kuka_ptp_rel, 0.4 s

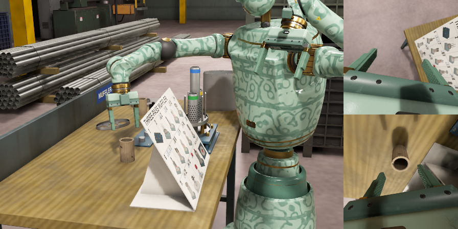R joints 104 9 -105 42 -91 86 102, 670 -86 131, 3 24 -97, -99 14 0, 78. L joints 105 83 -51 118 -146 136 -4, 443 448 388, 50 16 -85, 30 -95 0, 110. Torso joints 248. Base. Camera 1239 1316 602, -46 -84 -28, -88 48 -1

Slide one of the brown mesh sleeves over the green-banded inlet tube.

R: PTP_REL {A1 -0.06, A2 0.00, A3 0.02, A4 -0.18, A5 0.05, A6 0.03, A7 -0.19}
L: PTP_REL {A1 0.10, A2 -0.19, A3 -0.07, A4 0.01, A5 -0.22, A6 0.23, A7 -0.03}
SET_base({forward 0.4, left -1.3, turn_left 0.49})
